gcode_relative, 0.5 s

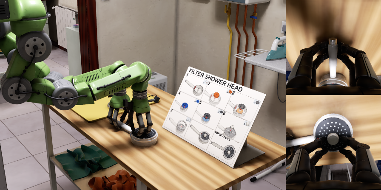R 461 -296 58, 0 0 -100, -11 -99 0, 34, tips 19 -25 147, 18 25 147, -18 25 146, -18 -24 146. L 469 -133 17, 0 0 -100, 100 5 0, 17, tips 19 15 146, 18 -18 146, -18 -18 146, -18 16 146. Base. Camera -371 -1481 806, 54 75 -38, 81 -58 0

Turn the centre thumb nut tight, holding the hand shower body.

T1 G91 G1 X0.0 Y0.0 Z0.0 A0.0 B0.0 C0.0 S11.8
T1 M100 (thumb) 0.0 6.7 0.0
T1 M100 (index) 0.0 -6.7 0.1
T1 M100 (middle) 0.0 -6.1 -0.2
T1 M100 (ring) 0.0 6.1 0.2
T2 G91 G1 X0.0 Y0.0 Z0.0 A0.0 B0.0 C0.0 S2.7
